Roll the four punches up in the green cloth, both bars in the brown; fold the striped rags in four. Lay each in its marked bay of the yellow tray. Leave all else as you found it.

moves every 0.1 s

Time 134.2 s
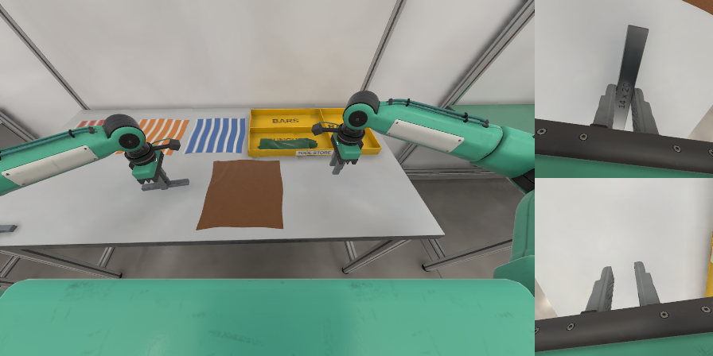C552 R561614353500600500499500600027e640562305 L420624342500600500515500401020e350562280 E500552

L548498494500503500500
L547498494500503500500
L547498494500503500500
L548498494500503499500
L548498494500503499500
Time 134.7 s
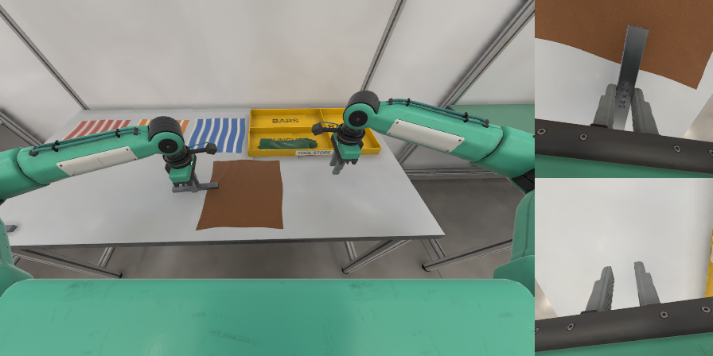C552 R561614353500600500499500600027e640562305 L444624339500600500510500400020e362566299 E500552

L547499494500503500500e532504536
L547499495500503500500e534503535
L547498495500503500500e535504533
L545498494500503500500e536505530
L542499494e535506526
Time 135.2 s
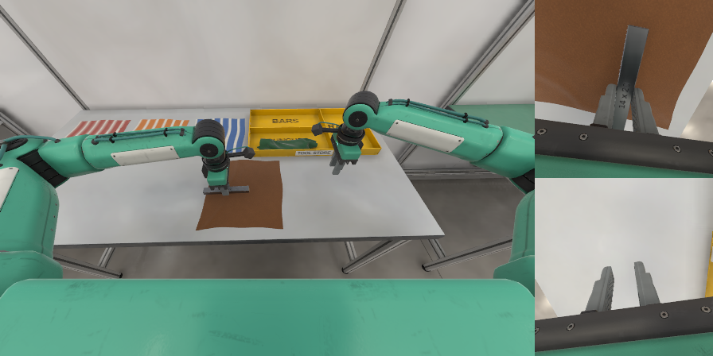C552 R561614353500600500499500600027e640562305 L472624336499600500503500400020e380569317 E500552

L532504495500502499500e528507518
L521510496e520507511
L510516498
L503519499
L499516499
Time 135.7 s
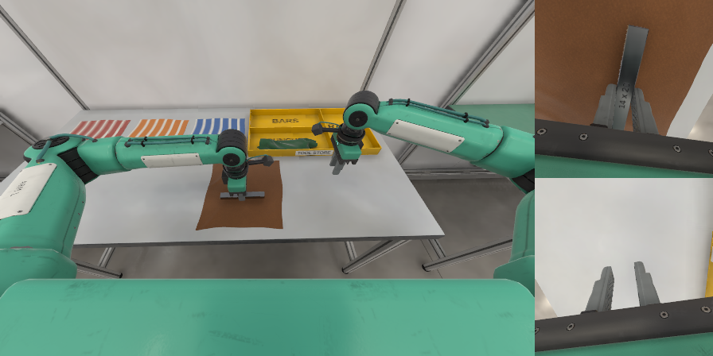C552 R561614353500600500499500600027e640562305 L482630334500600500502500400020e390574323 E500552

L499510499
L499507500
L500506499
L500505499
L499504499
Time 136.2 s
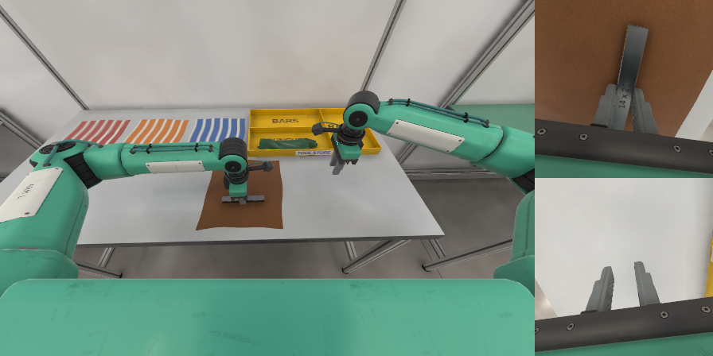C552 R561614353500600500499500600027e640562305 L483636334500600500502500400020e390577322 E500552

hold
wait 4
L499499499
hold
hold
L500500499500500500510
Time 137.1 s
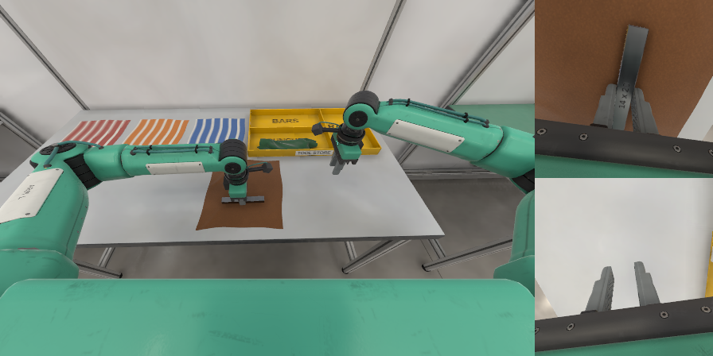C552 R561614353500600500499500600027e640562305 L482637334500600500502500400020e389577322 E500552

hold
L499499499
hold
L499499499500500500504
hold
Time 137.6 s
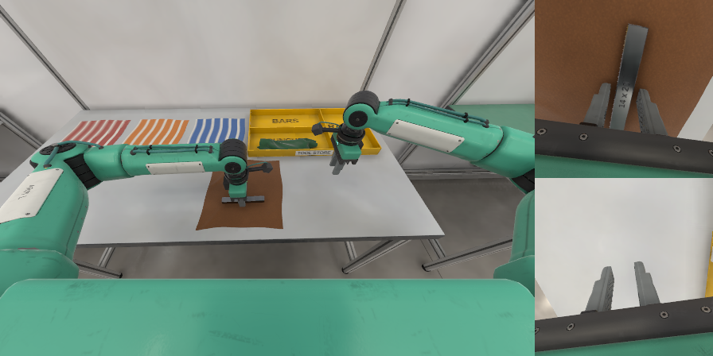C552 R561614353500600500499500600027e640562305 L482637334500600500502500400034e389577322 E500552

L500498499
L500493499
L500488499
L498482499
L495477498
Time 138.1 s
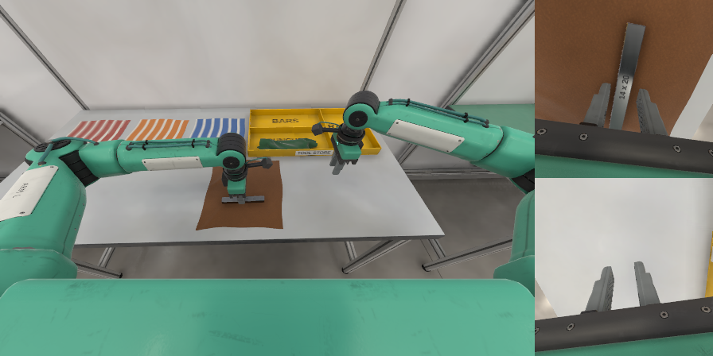C552 R561614353500600500499500600027e640562305 L482631334500600500502500400034e389575322 E500552

L487476497
L478480496500500500503
L467488495
L458494493
L454498493e462492468
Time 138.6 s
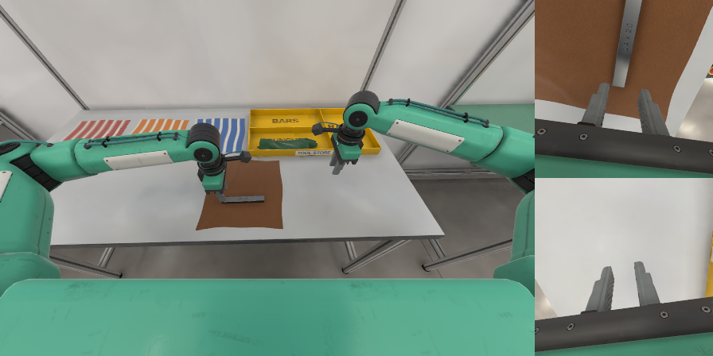C552 R561614353500600500499500600027e640562305 L465624332500600500502500400037e376570314 E500552

L453499493e463490465
L453499493
L453500492
L453500492
L453499493
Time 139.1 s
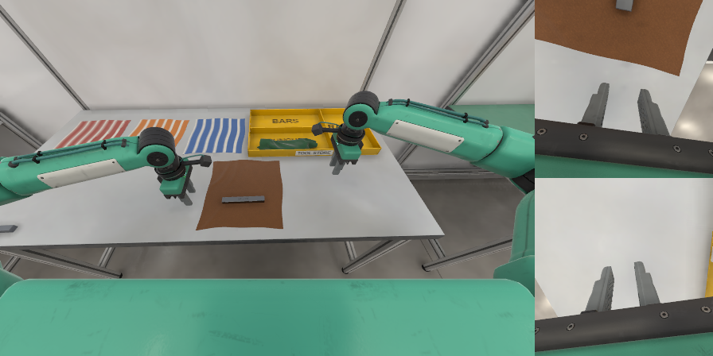C552 R561614353500600500499500600027e640562305 L439624329500600500502500400037e356565291 E500552

L453499493
L454499493500499501503
L454499493
L453499493
L453499492501500500500
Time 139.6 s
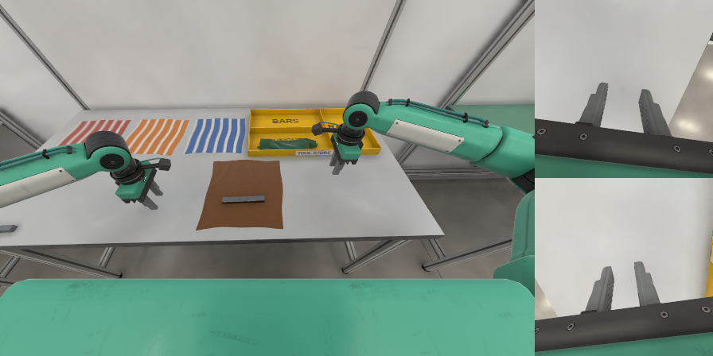C552 R561614353500600500499500600027e640562306 L413624326500600500502500400040e345561266 E500552

L454499492
L454499493
L454499493
L453499493
L454499492
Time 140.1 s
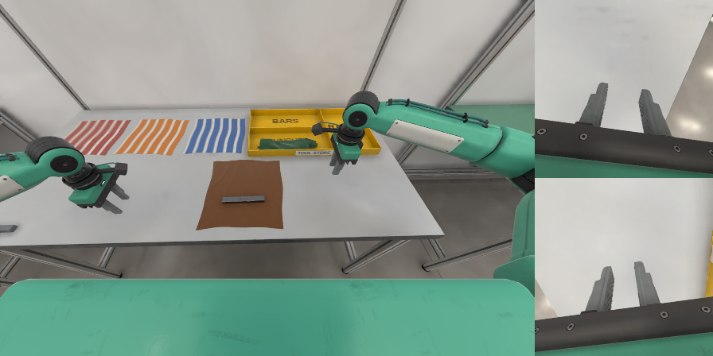C552 R561614353500600500499500600027e640562306 L388624322501600500502500400040e341556243 E500552

L454499492
L454499493
L454499493e500497479
L454499492500499501503e501499481
L454498492e501499483
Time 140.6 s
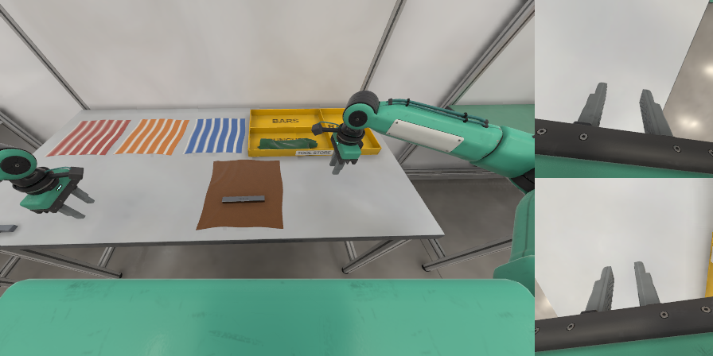C552 R561614353500600500499500600027e640562306 L362624319500600500503500400043e341552229 E500552

L454498492
L454499493
L454499493
L455498493
L455498493
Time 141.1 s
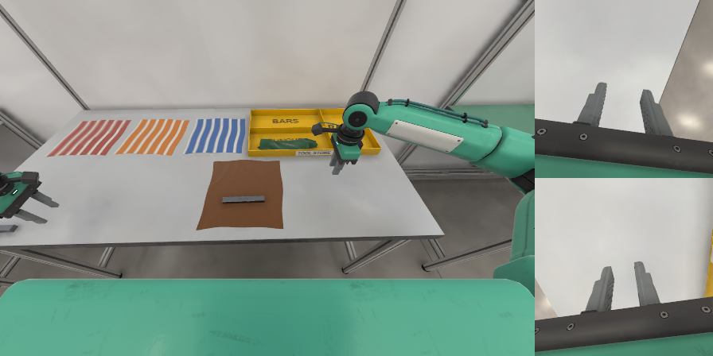C552 R561614353500600500499500600027e640562306 L336624316500600500503500400043e342551224 E500552

L454498492
L454499492
L455499492
L455499493
L455498493500499500500
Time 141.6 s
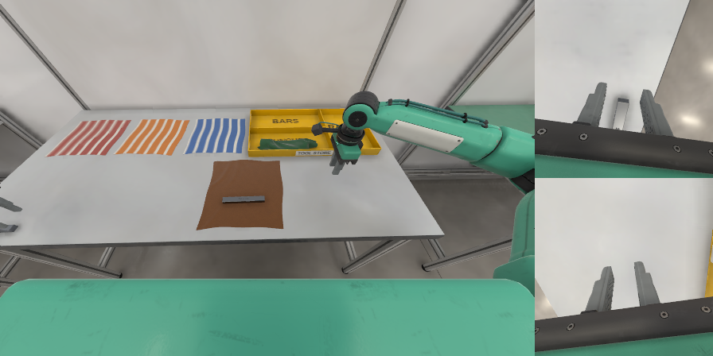C552 R561614353500600500499500600027e640562306 L310625312501600500503500400043e342551225 E500552

L455498493500499500503
L455499493
L457499493
L464500494
L472502495
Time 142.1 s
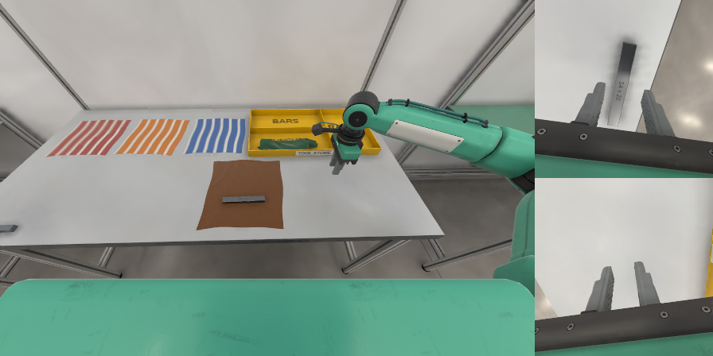C552 R561614353500600500499500600027e641562306 L289625309501600500504500400046e341553234 E500552

L481507497
L490511498
L496511499
L500508499501500501500
L501504499
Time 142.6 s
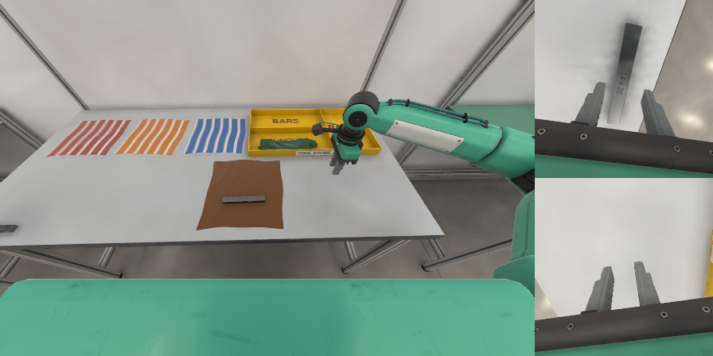C552 R561614353500600500499500600027e641562306 L283631308500600500504500400046e341554238 E500552

hold
hold
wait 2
L502497500
hold
L502498499
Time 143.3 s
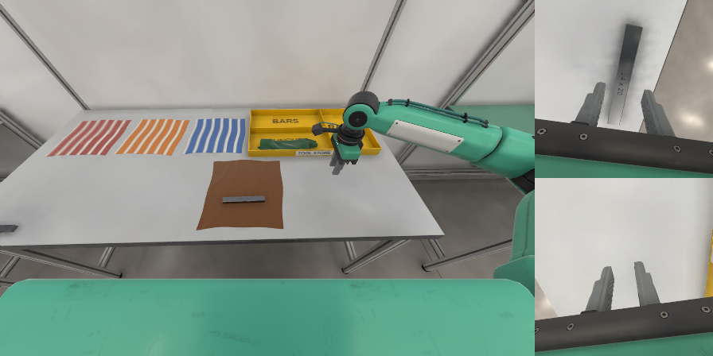C552 R561614353500600500499500600027e641562306 L283631309500600501504501400046e341554238 E500552

hold
hold
hold
L501502500
L501506501500501500500
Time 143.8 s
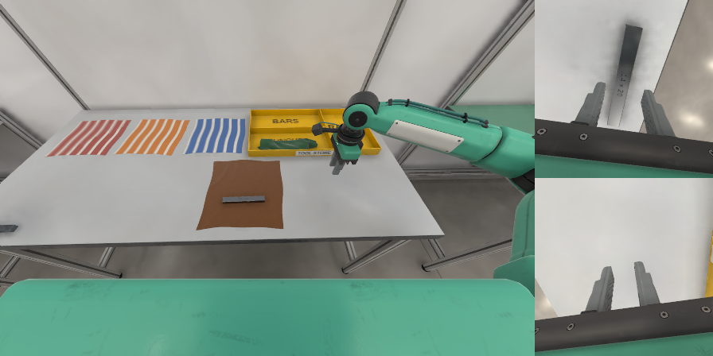C552 R561614353500600500499500600027e641562306 L283632309500600500504500400046e341554238 E500552

L501508501
L501507500
L501506499
L501506499
L501505500
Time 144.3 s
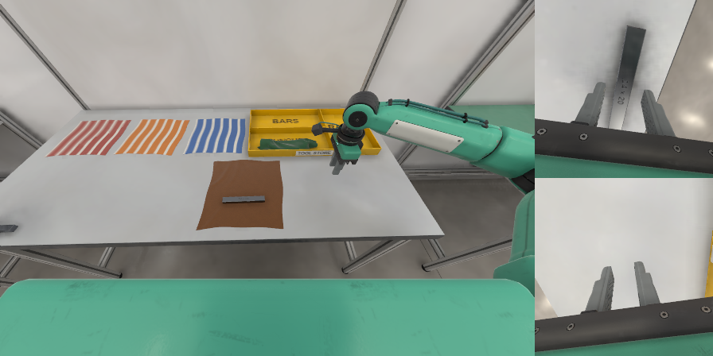C552 R561614353500600500499500600027e641562306 L283636309501600500503500400046e341555240 E500552

L501504500
L501502499
hold
hold
L501499499500501501460
L501499499500501501460
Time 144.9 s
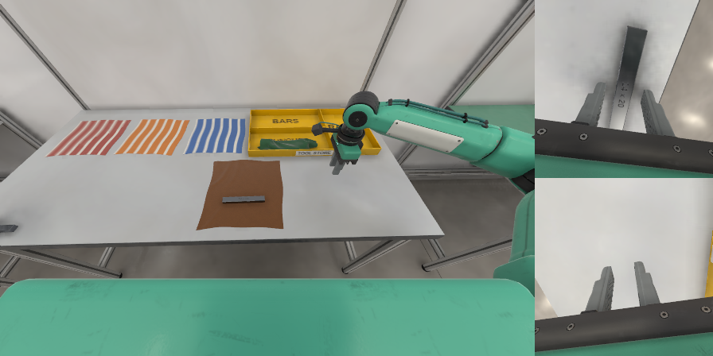C552 R561614353500600500499500600027e641562306 L283638309500600500503500400035e341555240 E500552

L501498499500500500464
hold
hold
hold
L501493499
L501487499
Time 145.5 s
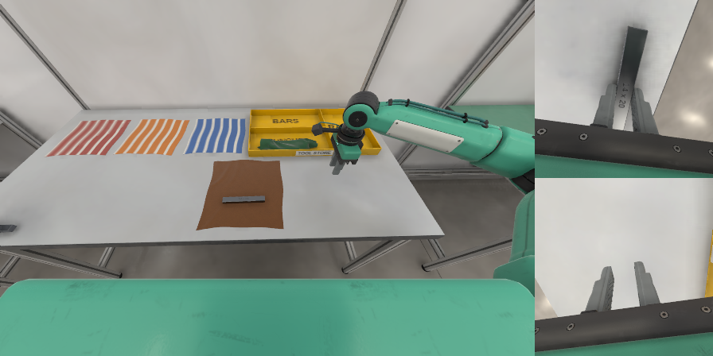C552 R561614353500600500499500600027e641562306 L283637309500600500503500400020e341555240 E500552

L502480499
L505474499
L512473500
L520477502e499499488
L530485504e500500486
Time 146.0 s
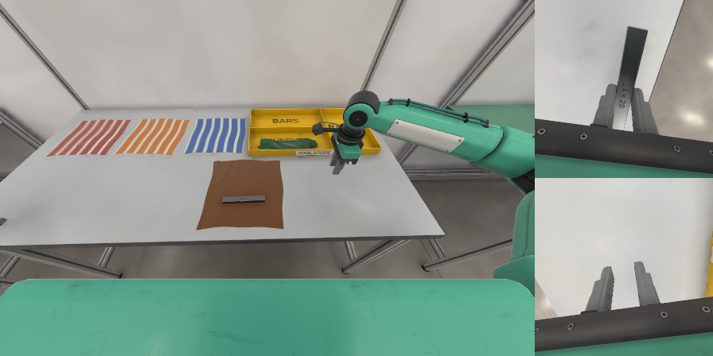C552 R561614353500600500499500600027e641562306 L290624310500600500503500400020e341553234 E500552

L539491506e500498486
L543495507e501497487
L545497507e501498490
L546498507e501498492
L547498507e501498494
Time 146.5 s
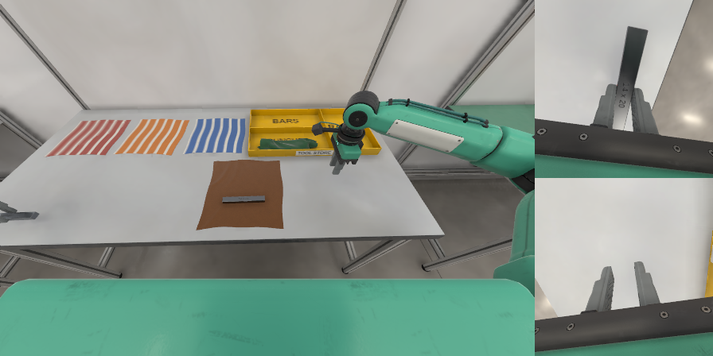C552 R561614353500600500499500600027e641562306 L313624314499600500503500400020e342552226 E500552

L546498507e500500498
L546498507
L547498507
L547498507
L546498507
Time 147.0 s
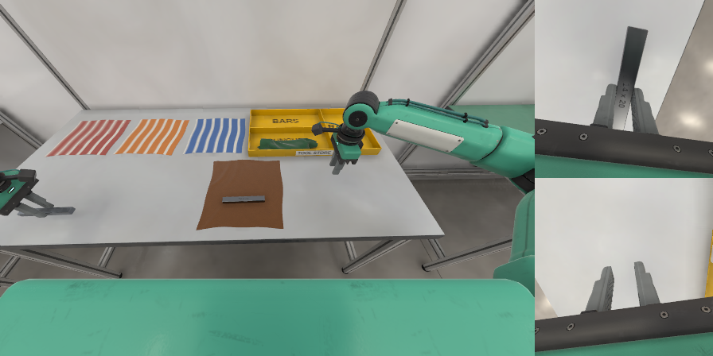C552 R561614353500600500499500600027e641562306 L338624318499600501503501400020e342551225 E500552

L546499507
L546498507
L546498507
L546498506
L546498506499501499500
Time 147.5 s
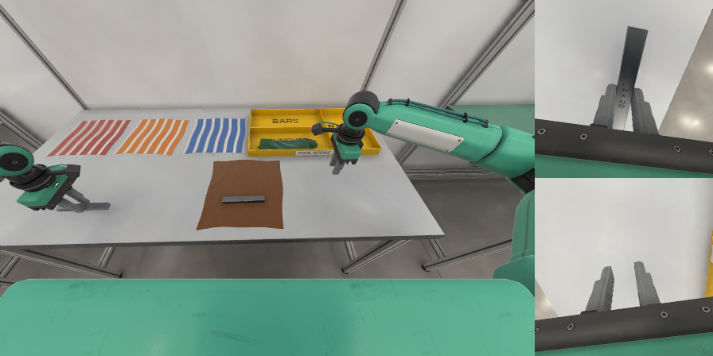C552 R561614353500600500499500600027e640562306 L363624322500600500503501400020e341552231 E500552

L546498507
L546498507500500500500
L546498507
L546498506
L546498506
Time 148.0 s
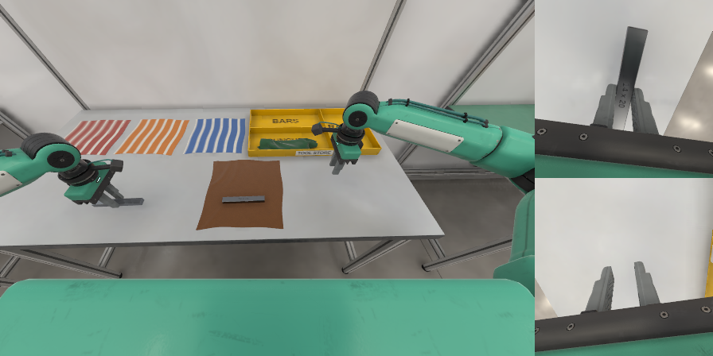C552 R561614353500600500499500600027e640562306 L388624326500600500502500400020e341556244 E500552

L546498507
L546498507e505507538
L546498506e507505540
L546498506
L546498507
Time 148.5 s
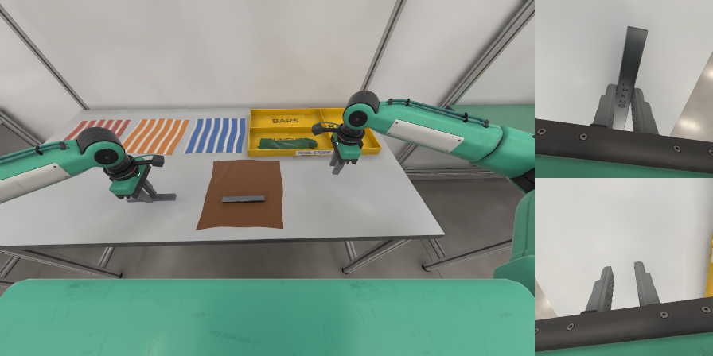C552 R561614353500600500499500600027e640562306 L413624329500600500502500400020e344560264 E500552

L546498507
L546498506
R497501495 L546498506
R492502490 L545498506e522506543
R486504485 L545498507500501499500e526505543
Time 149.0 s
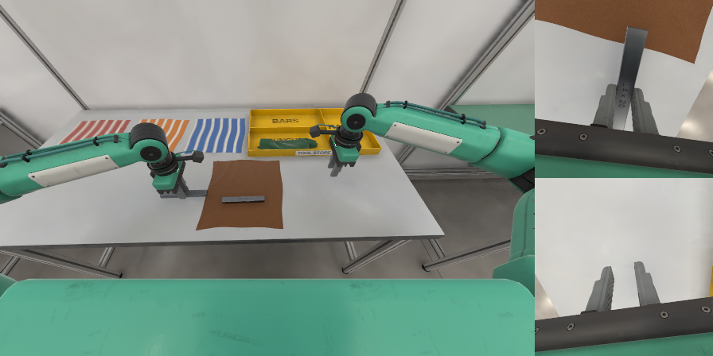C552 R558615350500600500499500600027e640562306 L438624333500600500502500400020e354564288 E500552

R481505480 L546498507e530507543
R476507475 L546498506e531506541
R473508472 L545498506500500500500
R470509469 L545498506
R468509468 L545498506
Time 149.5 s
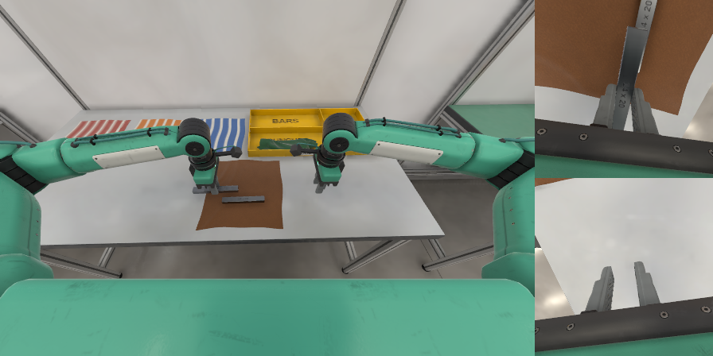C552 R543620336500600500499500600027e634566312 L463624337500600500502500400020e372568310 E500552

R468509467 L544498506
R469509467500500501497 L541499505
R470509469e475508517 L533502504
R471508471 L523504503
R475506475 L513508501
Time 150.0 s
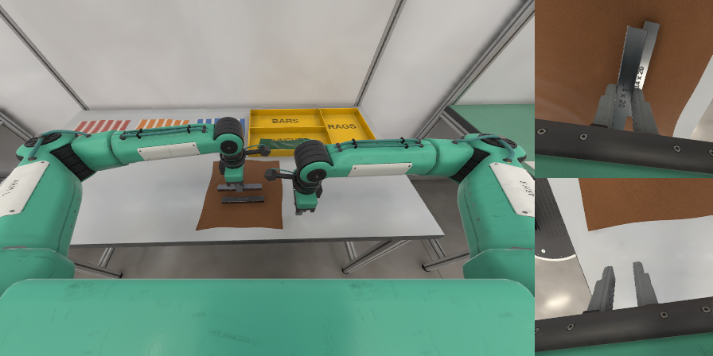C552 R526625320500600501499499600024e620571321 L481626340500600500502500400020e389571323 E500552

R480505479 L507512500
R486503486 L503511500
R491502490 L501508499e500502500
R496501494 L500503499
hold
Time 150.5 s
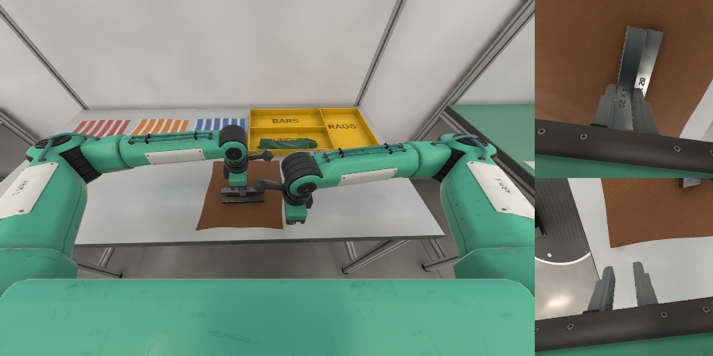C552 R521627314500600501499499600024e613574325 L483631340500600500502500400020e391573323 E500552

L500498499
hold
hold
hold
R499499499 L500499498
L499499498
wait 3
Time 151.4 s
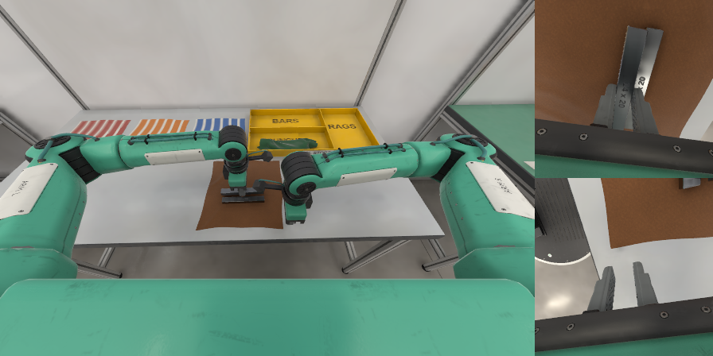C552 R521627314500600500499500600024e612574325 L482631340500600500502500400020e390573323 E500552

L500501499
L500503499
L500504499
L500503499
L500503499
